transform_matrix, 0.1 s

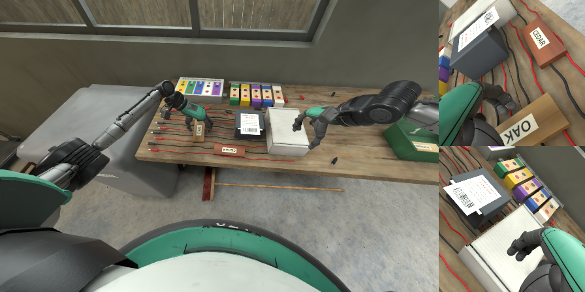R 428 -224 146, -9 -1 -100, 94 34 -8, 68, tips 15 5 125, 23 88 126, 6 88 125, -9 40 66, -21 40 59. L 519 166 17, 0 0 -100, -14 99 0, 67, tips 15 -6 124, 24 -88 125, 6 -88 125, -10 -40 66, -21 -39 60. Base. Head 8 53. Camera 93 10 527, 56 8 -83, 14 -99 -1
right matrix: -0.340 0.936 -0.086 0.428 0.940 0.341 -0.009 -0.224 0.021 -0.084 -0.996 0.146; gripper: 0.068; thumb: 0.015 0.005 0.125; index: 0.023 0.088 0.126; middle: 0.006 0.088 0.125; ring: -0.009 0.040 0.066; little: -0.021 0.040 0.059
left matrix: -0.991 -0.136 -0.005 0.519 -0.136 0.991 0.003 0.166 0.004 0.004 -1.000 0.017; gripper: 0.067; thumb: 0.015 -0.006 0.124; index: 0.024 -0.088 0.125; middle: 0.006 -0.088 0.125; ring: -0.010 -0.040 0.066; little: -0.021 -0.039 0.060
base: 0.000 0.000 0.000
head: 0.138 0.925

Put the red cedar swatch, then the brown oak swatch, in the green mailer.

right matrix: -0.340 0.936 -0.086 0.427 0.940 0.341 -0.009 -0.224 0.021 -0.084 -0.996 0.146; thumb: 0.015 0.006 0.125; ring: -0.010 0.040 0.066
left matrix: -0.991 -0.136 -0.001 0.520 -0.136 0.991 0.004 0.166 0.000 0.004 -1.000 0.010; gripper: 0.068; thumb: 0.015 -0.005 0.124; middle: 0.006 -0.089 0.125; ring: -0.010 -0.040 0.067
